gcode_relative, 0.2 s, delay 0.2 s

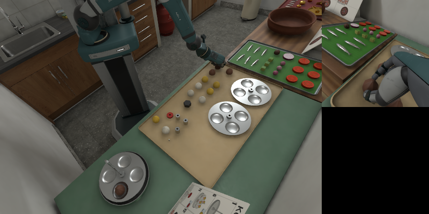R 220 624 31, -29 30 -91, 73 69 0, 16, tips 15 24 124, 16 68 125, 6 44 69. Camera 931 201 705, -61 3 -79, 23 96 -14

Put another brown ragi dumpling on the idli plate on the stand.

G91 G1 X16.9 Y-6.0 Z29.3 A0.1 B0.0 C-1.7 S0.2
M100 (index) 0.1 -1.3 -0.2
M100 (middle) 0.0 0.0 -1.9
